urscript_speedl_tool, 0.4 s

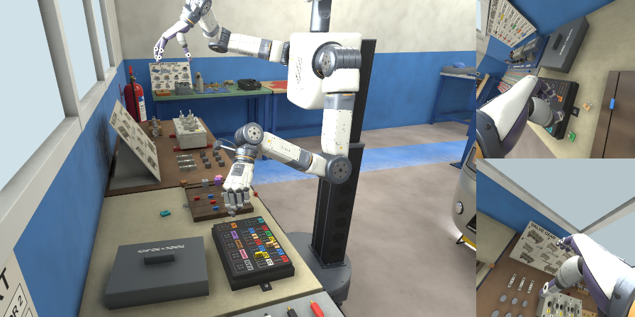R -241 91 1172, 0 100 0, -98 0 -19, 96, tips 15 -12 123, 21 106 124, 4 106 125, -13 107 122, -28 104 102. L -7 479 741, 10 99 -7, 42 3 91, 12, tips 15 -28 124, 15 -66 125, 6 -43 73, -10 -40 65, -22 -39 58. Base. Camera 1352, 0 39 92, 100 0 0

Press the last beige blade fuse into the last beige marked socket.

speedl(in_tool([0.000, 0.000, 0.000, 0.00, 0.00, 0.00]), a=5) # right
rq_move(0) # right
set_thumb([0.000, 0.000, 0.000]) # right
set_index([0.000, 0.000, 0.000]) # right
set_middle([0.000, 0.000, 0.000]) # right
set_ring([0.000, 0.000, 0.000]) # right
set_little([0.000, 0.000, 0.000]) # right
speedl(in_tool([0.070, 0.040, 0.053, -0.09, 0.23, -0.49]), a=5) # left
rq_move(224) # left
set_thumb([0.000, 0.000, 0.000]) # left
set_index([0.000, 0.000, 0.000]) # left
set_middle([0.000, 0.001, 0.003]) # left
set_ring([0.000, 0.000, 0.000]) # left
set_little([0.002, 0.001, 0.002]) # left
set_base([0.000, 0.000, 0.000])
